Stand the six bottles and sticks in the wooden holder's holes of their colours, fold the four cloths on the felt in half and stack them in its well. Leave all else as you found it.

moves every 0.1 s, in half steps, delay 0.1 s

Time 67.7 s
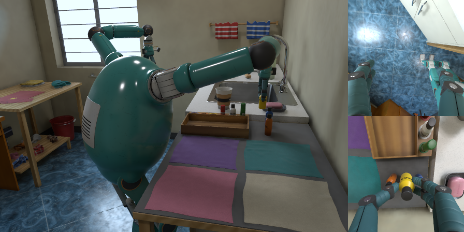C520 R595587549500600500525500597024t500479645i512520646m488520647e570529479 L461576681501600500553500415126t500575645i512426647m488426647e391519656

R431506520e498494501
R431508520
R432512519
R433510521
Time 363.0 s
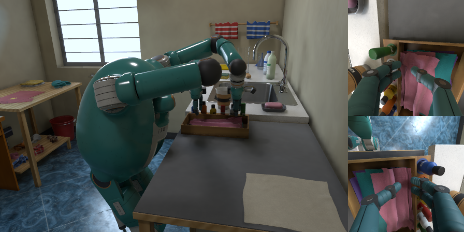C520 R526604566507596527524472593019t500481646i512518647m488517647e525540477 L570604555507596526475527407019t500519646i512482647m488483646e553533612

R497480484470500506500 L497482484471500508500
R497484486472500505500 L497486484473500507500
R496490489475500507500 L496490489475500507500
R497494491479500507500 L497492491479500505500
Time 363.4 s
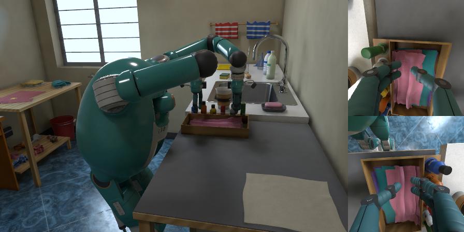C520 R525601563502600506525494597019t500481646i512518647m488517647e523535485 L570601552502600506475506403019t500519646i512482647m488483646e549533620

R498496494487500505500 L499496496487500505500
hold
hold
hold
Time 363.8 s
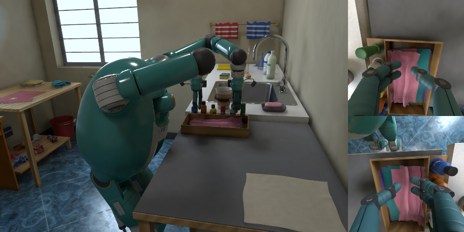C520 R525600562500600500525500597019t500481646i512518647m488517647e522535488 L569600551500600500474500403019t500519646i512482647m488483646e548533622

R501504502t500503499i500498499m500498499
R499508503t500509497i500494498m500493498
R499510503t500504499i500498499m500497499e499496503
R499510503t500508497i500493498m500493498e498496501
R499510504t500496501i500501501m500502501
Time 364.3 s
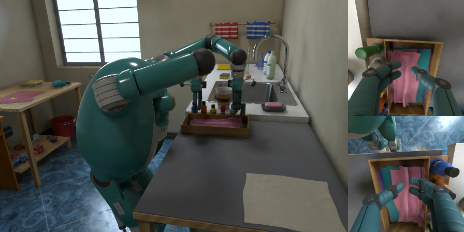C520 R525602562500600500525500597009t500487644i512514645m488513645e522535488 L569601551500600500475500403019t500519646i512482647m488483646e548534622

R498512505t500496502
R497516503502500499500
R497516503
R499516503
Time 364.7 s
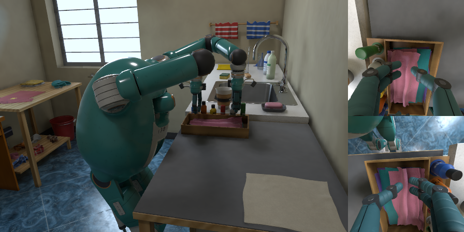C520 R524605563500600501525499597013t500484645i512514646m488515646e522536489 L569601551500600500475500403019t500519646i512482647m488483646e548533622

R497516503
R499518503
R499520503
R501518502
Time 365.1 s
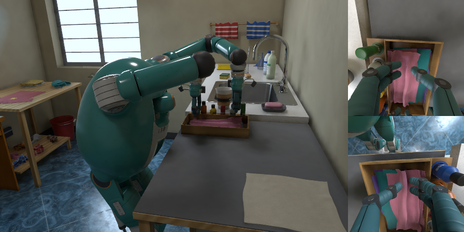C520 R524609564500600501525499597014t500484646i512515646m488515646e523539490 L569600551500600500475500403019t500519646i512482647m488483646e548533622

R501518502
R499518503502500499500
R498518501
R500516500
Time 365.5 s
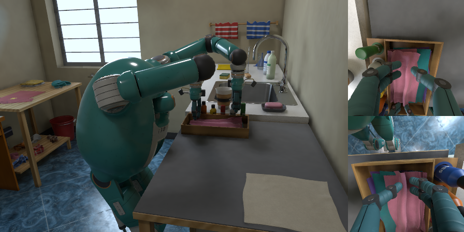C520 R524613564500600502525498597014t500484646i512515646m488515646e523541490 L569600551500600500475500403019t500519646i512482647m488483646e548533622

R501516502
R501516502
R501514502
R501512504
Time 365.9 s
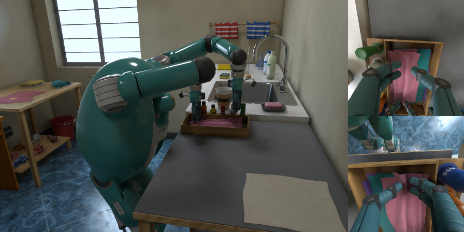C520 R524616564500600502525498597014t500484646i512515646m488515646e523543491 L569600551500600500475500403019t500519646i512482647m488483646e548533622

R501510504
R501508502
R500508500
hold
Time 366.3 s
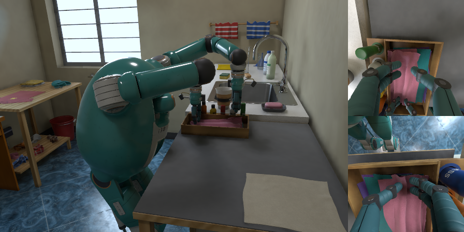C520 R524618565501600502525498597014t500484646i512515646m488515646e523544491 L569600551500600500475500403019t500519646i512482647m488483646e548533622

hold
hold
R500504500
Ri500501501
R500506500
Rt500499500
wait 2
R500506500t500497500i500504500m500502500
R499506498t500495500i500506500m500504500
R499506496i500507500m500503500
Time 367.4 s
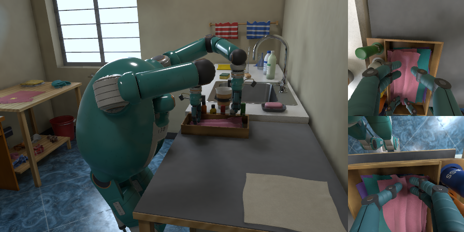C520 R524619565500600502525498597016t500483644i512516646m488516646e523545491 L569600551500600500475500403019t500519646i512482647m488483646e548533622

R498506494t500493501i500508501m500504500
R498504494t500492502i500507501
R498504494t500490502i500508501m500504500
R498504494t500490502
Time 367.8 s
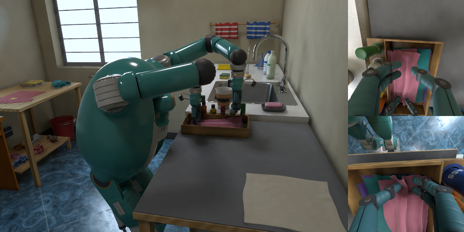C520 R524619564501600502525498597024t500480644i512522646m488520646e523544491 L569600551500600500475500403019t500519646i512482647m488483646e548533622

R498504494t500489502i500507501m500504500
R500504494t500490502
R500506494t500490502i500505501m500503501
R497506492t500491501i500503500m500502500
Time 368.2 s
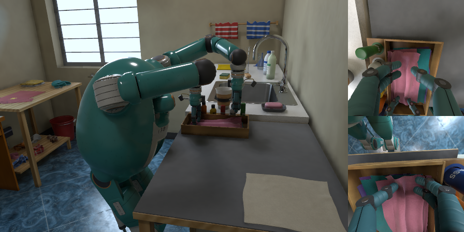C520 R524619563501600502525498597035t500474645i512528647m488524646e524544490 L569600551500600500475500403019t500519646i512482647m488483646e548533622

Rt500490501i500504500m500503500
R498506494i500502500
R498506494t500491501m500504500
R497506492i500498499
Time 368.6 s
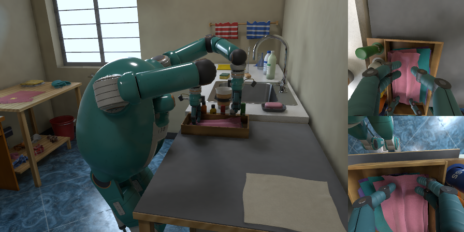C520 R523619563501600502525498597043t500469645i512531647m488527647e524544489 L569600551500600500475500403019t500519646i512482647m488483646e548533622

Rt500492501i500500499m500503500
R500506494m500502500
R500506494i500501500
R498506494500500500500t500501500i500497500m500497499
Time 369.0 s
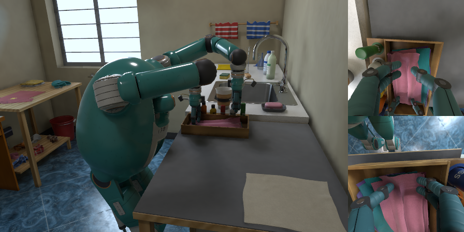C520 R523619562500600501525498597047t500466645i512530646m488530647e524544489 L569600551500600500475500403019t500519646i512482647m488483646e548533622

R499504496t500510499i500492499m500491499
R499498498t500518496i500487497m500486497
R500488500t500518496i500487497m500487497e499486498
R499476498t500510498i500492499m500492499
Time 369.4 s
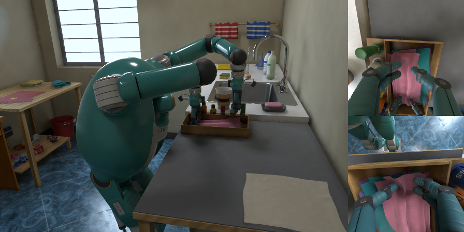C520 R523618561500600501526499597020t500481642i512519644m488518644e524543488 L569600551500600500475500403019t500519646i512482647m488483646e548534622

R499466496t500490503i500509502m500511502 L500500500
R500458494t500485504i500514503m500515503
R498456494i500512502
R498456494
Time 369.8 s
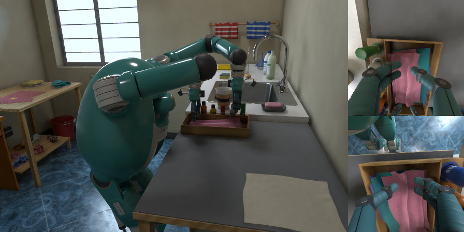C520 R523609560501600502526498597040t500471645i512528646m488528646e524538486 L569600551500600500475500403019t500519646i512482647m488483646e548534622

R498458494
R500466494
R500474494
R499486496
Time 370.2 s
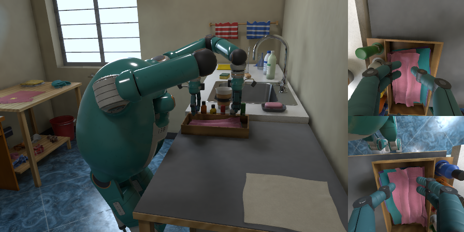C520 R522602559501600502525498597043t500469645i512530646m488530647e523534484 L569600551500600500475500403019t500519646i512482647m488483646e548534622

hold
hold
hold
R500504500498500501500 L500504500
R500508500 L499508498
